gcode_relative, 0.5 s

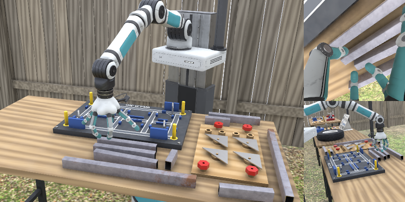R 755 114 68, 0 0 -100, 92 39 0, 51, tips 0 -34 147, 112 -36 129, 19 27 147, -20 27 146, -111 -36 131. Base. Camera 1500 867 597, -76 -55 -35, -59 81 2

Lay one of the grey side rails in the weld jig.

G91 G1 X0.2 Y0.9 Z-0.2 A0.0 B0.0 C0.0 S50.7
M100 (base) 52.8 121.8 0.0
